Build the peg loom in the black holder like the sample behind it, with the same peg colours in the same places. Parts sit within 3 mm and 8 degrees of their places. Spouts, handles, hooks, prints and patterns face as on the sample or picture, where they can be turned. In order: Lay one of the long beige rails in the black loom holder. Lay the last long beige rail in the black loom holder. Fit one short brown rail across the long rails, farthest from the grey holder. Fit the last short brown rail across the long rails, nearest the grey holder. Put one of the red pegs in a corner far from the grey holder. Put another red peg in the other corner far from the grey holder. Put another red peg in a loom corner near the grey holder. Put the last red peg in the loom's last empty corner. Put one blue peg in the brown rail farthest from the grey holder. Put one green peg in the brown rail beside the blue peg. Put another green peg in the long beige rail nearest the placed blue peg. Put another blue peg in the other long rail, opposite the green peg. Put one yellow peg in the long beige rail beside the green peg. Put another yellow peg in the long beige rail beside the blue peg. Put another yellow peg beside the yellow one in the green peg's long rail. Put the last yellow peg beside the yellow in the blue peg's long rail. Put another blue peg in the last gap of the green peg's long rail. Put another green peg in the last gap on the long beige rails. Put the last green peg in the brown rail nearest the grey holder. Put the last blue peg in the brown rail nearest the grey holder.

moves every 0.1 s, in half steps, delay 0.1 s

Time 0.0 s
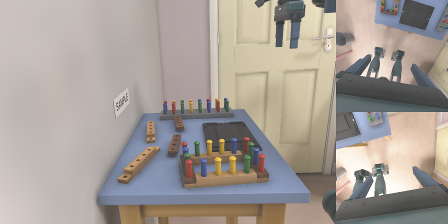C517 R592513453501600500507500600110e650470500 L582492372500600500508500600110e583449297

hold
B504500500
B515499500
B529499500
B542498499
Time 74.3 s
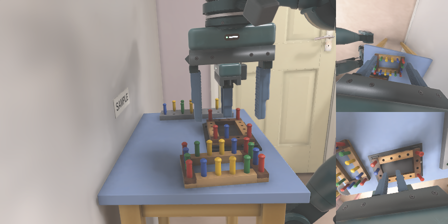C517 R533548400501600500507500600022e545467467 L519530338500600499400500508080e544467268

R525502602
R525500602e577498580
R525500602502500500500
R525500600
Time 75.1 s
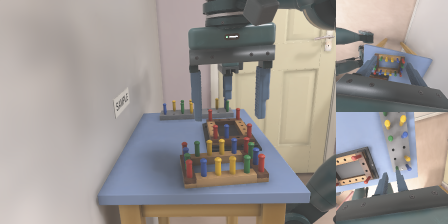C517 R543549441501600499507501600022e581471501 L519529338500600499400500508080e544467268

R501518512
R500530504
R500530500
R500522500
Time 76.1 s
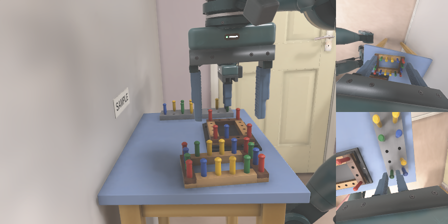C517 R543555444501600500507500600022e584474502 L519530338500600499400500508080e544467268

R500500500
hold
hold
hold
R500492500
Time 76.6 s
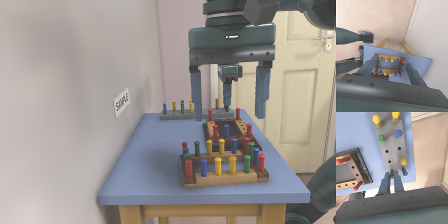C517 R543555444501600500507500600011e584474502 L519530338500600499400500508080e544467268

R500474500
R499464492
R497464480
R493472457
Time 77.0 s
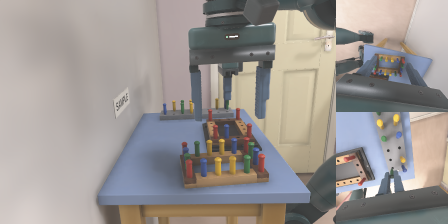C517 R543549443501600500507500600011e584472502 L519529338500600499400500508080e544467268

R491488429
R489498407
R485500397e402482433
R486500393e403484419
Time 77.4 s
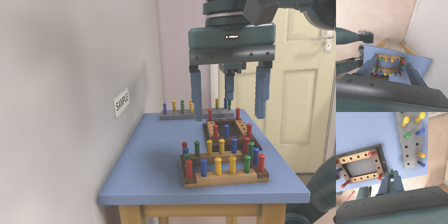C517 R541547426501600500507499600011e570469494 L519530338500600499400500508080e544467268

R486500391e412492414
R486500391e422500410
R486500393e433500405
R487500401
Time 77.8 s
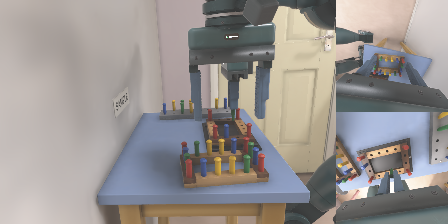C517 R538547402501600501507499600011e551467475 L519530338500600499400500508080e544467268

R490500417
R492506441
R496514470
R499514490
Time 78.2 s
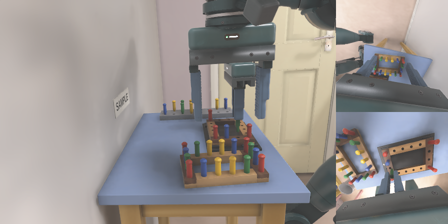C517 R536548386501600500507499600011e541468458 L519530338500600499400500508080e544467268

hold
R498502500
hold
R500500500
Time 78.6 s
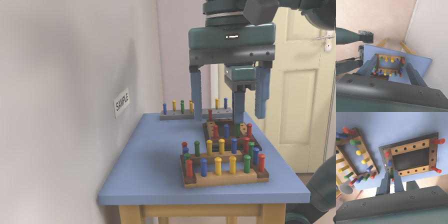C517 R536549385501600500507500600011e540469456 L519530338500600499400500508080e544467268

R500502500
R500504500
R500510500
R500516500
R500520500
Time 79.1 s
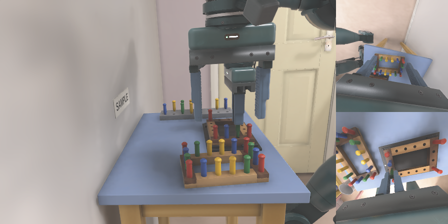C517 R536550385501600500507500600011e540470456 L519530338500600499400500508080e544467268

R500520502
R500522502
R500524502
R500518502
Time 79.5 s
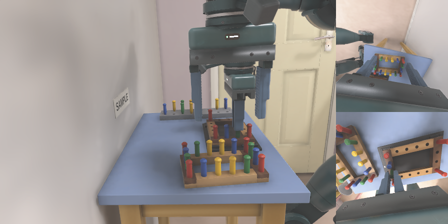C517 R536554385501600500507500600011e540472456 L519529338500600499400500508080e544467268

R502518502
hold
hold
hold
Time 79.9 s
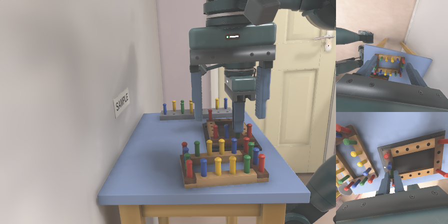C517 R536555385500600500507500600011e540473456 L519530338500600499400500508080e544467268

R500508502
R500502500502500498510
R500500500502500500505
R500500500500500500500
hold
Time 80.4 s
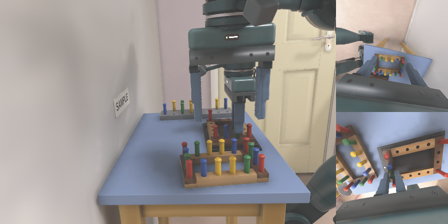C517 R536555385501600501507499600016e540473455 L519530338500600499400500508080e544467268

R500496500
R500484500
R500472500
R500470500
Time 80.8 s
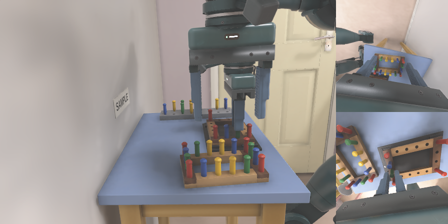C517 R536552385501600500507500600016e540472456 L519529338500600499400500508080e544467268

R500478502
R497490514
R494496530500500500506
R488500555e523494550
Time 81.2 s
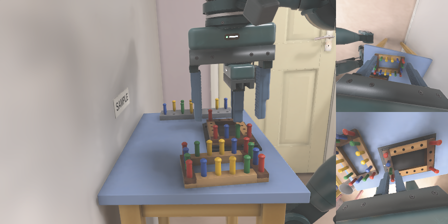C517 R536548387501600500507500600016e541469458 L519530338500600499400500508080e544467268

R480502579e534492565
R477502593
R477500599
R477500603
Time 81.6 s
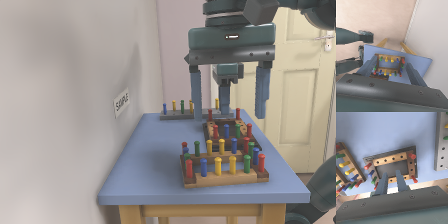C517 R531549405501600500507500600022e548468471 L519530338500600499400500508080e544467268

R475500602
R475500602
R477500603e558500552
R477500597e553496542
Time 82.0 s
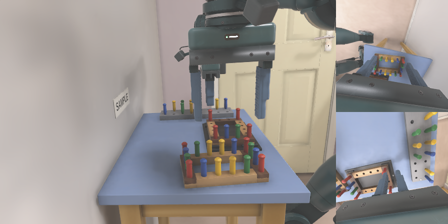C517 R526549427501600500507500600022e561470487 L519530338500600499400500508080e544467268

R480500587
R486500563
R491504537
R495518518
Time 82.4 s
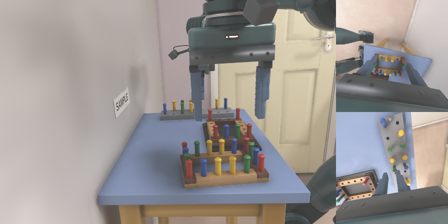C517 R522549444501600500507500600022e571470495 L519529338500600499400500508080e545467268

R498532506
R500532500
R500522498
R500510498
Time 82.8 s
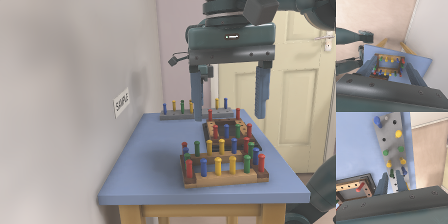C517 R521554445501600500507500600022e571473495 L519530338500600499400500508080e544467268

hold
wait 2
R500500500500500500478
hold
hold
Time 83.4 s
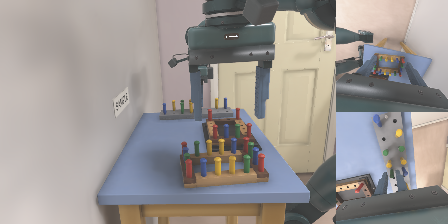C517 R521555445501600500507500600021e571473495 L519530338500600499400500508080e544467268

hold
hold
hold
R500492500
R500478500
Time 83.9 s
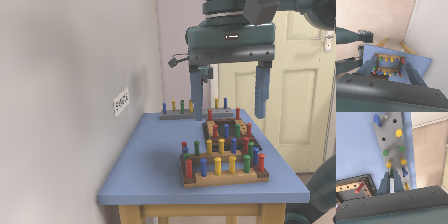C517 R521555445501600500507500600011e571473495 L519530338500600499400500508080e544467268

R500458496
R501436486
R502436466
R502456442e470474476
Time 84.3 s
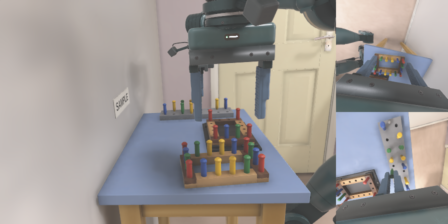C517 R521544443501600500507500600011e572470495 L519530338500600499400500508080e544467268

R502478422e453476463
R503492408e443484452
R503500400e440492446
R503500398e440492440
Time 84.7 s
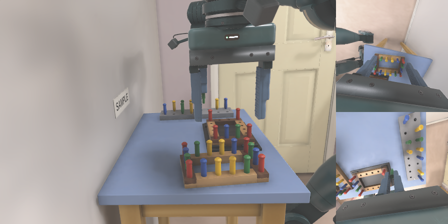C517 R522540425501600501507499600011e563465488 L519530338500600499400500508080e544467268

R503504400e443494434
R503512402e445500428
R502524410
R501538424
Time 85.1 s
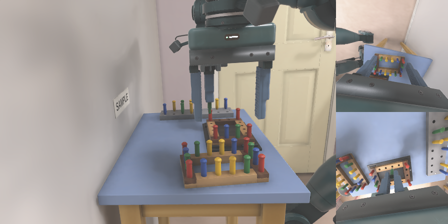C517 R523542403501600501507499600011e549464472 L519530338500600499400500508080e544467268

R500538444
R502528470
R501516488
hold
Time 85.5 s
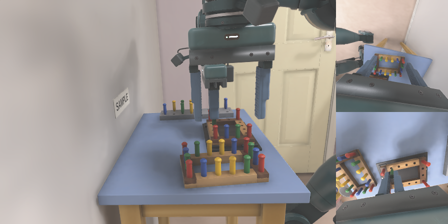C517 R524549393501600500507500600011e543468461 L519530338500600499400500508080e544467268

hold
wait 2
R500502500
R500506498
R500514500
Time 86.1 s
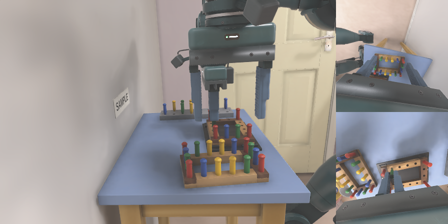C517 R523550392501600500507500600011e542469461 L519530338500600499400500508080e544467268

R500518502
R502520502
R502522502
R502522502
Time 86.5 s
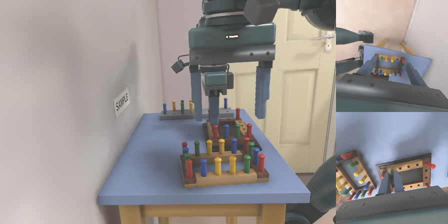C517 R523553392501600500507500600011e542471461 L519529338500600499400500508080e544467268

R500522502
R500516502
hold
hold
R500508502
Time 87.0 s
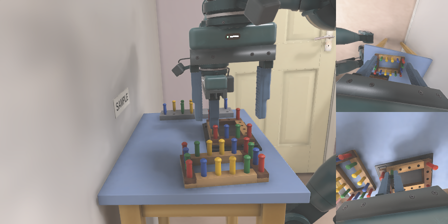C517 R523554392500600500507500600011e542472460 L519529338500600499400500508080e544467268

R500502500500500500510
R500502500500500500505
R500498500
R500482500
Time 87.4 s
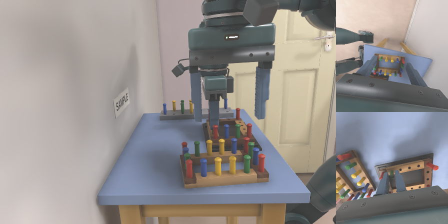C517 R523555393501600500507500600016e542472461 L519530338500600499400500508080e544467268

R500468500
R500470500
R502480502
R505492512
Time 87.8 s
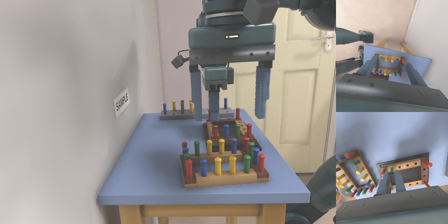C517 R524549393501600500507500600016e542470461 L519529338500600499400500508080e544467268

R510498531500500500506e514492527
R520500558e529488550
R528500580
R533500595
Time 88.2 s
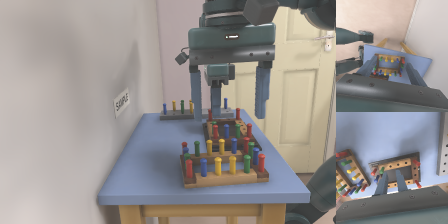C517 R527549402500600500507500600022e546467468 L519530338500600499400500508080e544467268

R535500601
R537502601
R537502603e587502576
R535500603
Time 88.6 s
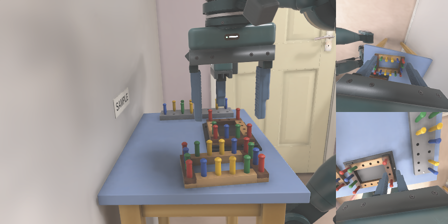C517 R534549424500600499507501600022e561468487 L519530338500600499400500508080e544467268

R535500599
R534500593
R530500584
R522502560
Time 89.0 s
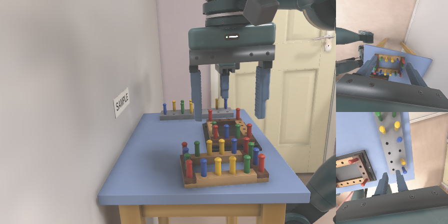C517 R542548446500600499507501600022e584471502 L519530338500600499400500508080e544467268

R514504533
R503518514
R500532504
R500530500
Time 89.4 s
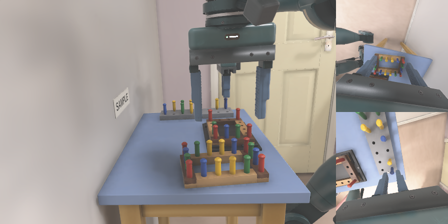C517 R544552452501600499507500600022e593475505 L519530338500600499400500508080e544467268

R500520500
R500512500
hold
hold
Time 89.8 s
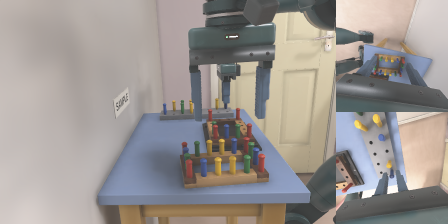C517 R544555452501600500507500600022e592475505 L519530338500600499400500508080e544467268

hold
R500500500500500500478
hold
hold
hold
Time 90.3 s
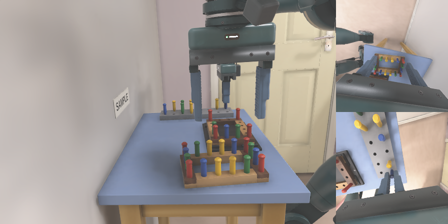C517 R544555452501600500507500600012e592475505 L519530338500600499400500508080e544467268

R500490500
R500474500
R499452492
R497428480
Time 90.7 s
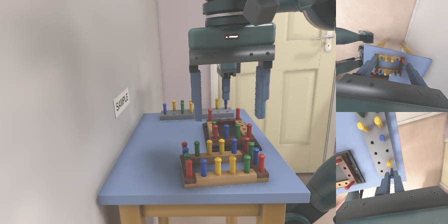C517 R544551452501600500507500600011e593475505 L519530338500600499400500508080e544467268

R499430458
R499456430
R499480408
R497494396
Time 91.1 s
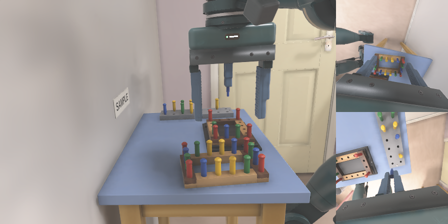C517 R544539440500600500507500600011e587470503 L519530338500600499400500508080e544467268

R498500392
R498500390e397476423
R498504392e405480419
R496512393e412494410
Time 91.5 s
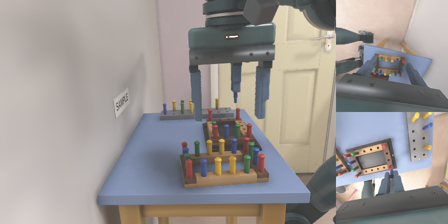C517 R544539416501600501507499600011e564465489 L519529338500600499400500508080e544467268

R497528402e422508408
R496544410
R497544430
R499532456
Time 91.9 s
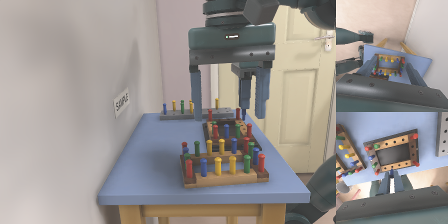C517 R543546395501600501507499600011e547466469 L519530338500600499400500508080e544467268

R499518480500500500500
R498508494
R500502498
hold
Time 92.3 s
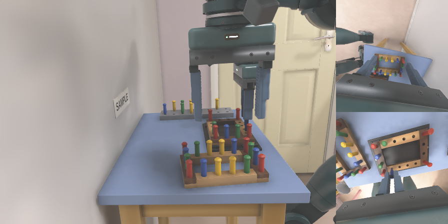C517 R543549391501600501507499600011e543469462 L519530338500600499400500508080e544467268

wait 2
R500502502
R500506502
R500514502
R500518502
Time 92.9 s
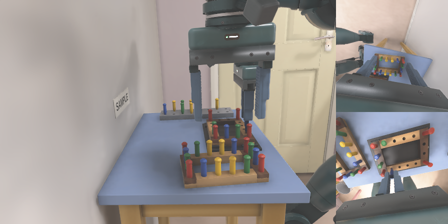C517 R543550391501600501507499600011e543470462 L519530338500600499400500508080e544467268

R500520502
R500520502500500500500
R500522502
R500522502
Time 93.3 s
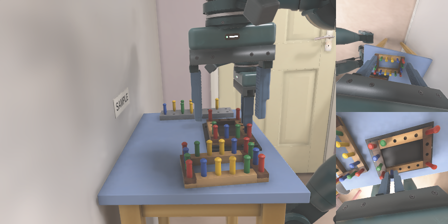C517 R543554391501600500507500600011e542472462 L519529338500600499400500508080e544467268

R500516502
hold
hold
R500508502
R500502502500500500510
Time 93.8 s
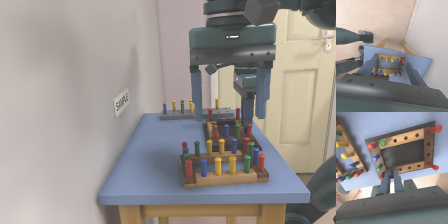C517 R543555391500600500507500600011e542473462 L519530338500600499400500508080e544467268

R500500502500500500505
hold
hold
R500496500
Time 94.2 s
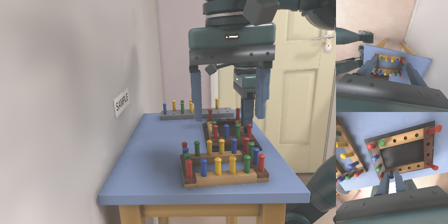C517 R543555391501600500507500600016e542473462 L519530338500600499400500508080e544467268

R500484500
R500470500
R500470500
R500480502
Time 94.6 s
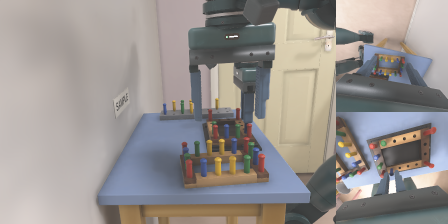C517 R543550391500600500507500600016e543471463 L519529338500600499400500508080e544467268

R493490512
R486496525500500500506
R474500550e525492542
R463500572
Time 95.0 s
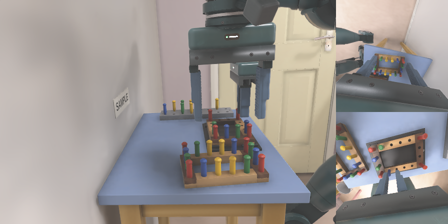C517 R541548395501600500507500600022e545469466 L519530338500600499400500508080e544467268

R454500585
R451502591
R451500593
R451500593502500500500
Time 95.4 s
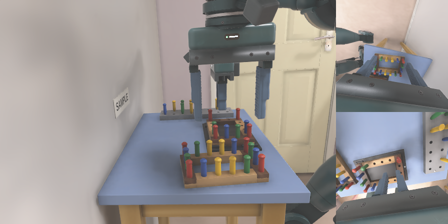C517 R531549414501600499507501600022e554469480 L519529338500600499400500508080e544467268

R451500595
R451500593e538500533
R454500587e530500524
R458500577e525504520
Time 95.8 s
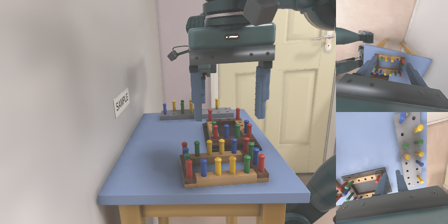C517 R520548435501600500507500600022e564470490 L519530338500600499400500508080e544467268

R472502558e517504513
R481504535
R491516515
R498530504
